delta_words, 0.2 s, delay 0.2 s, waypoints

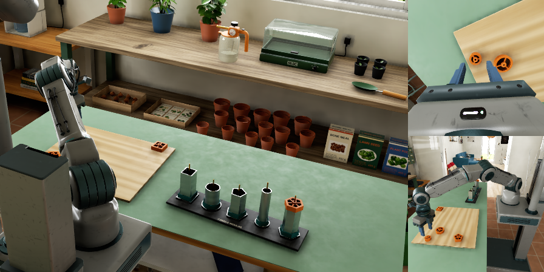R -451 967 1790, 6 99 8, 80 0 -60, 49. Base. Camera 1047, 3 49 87, 100 -6 0

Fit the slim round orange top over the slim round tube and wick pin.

R left 2 down 16 away 2 tipaway 0 B500500500
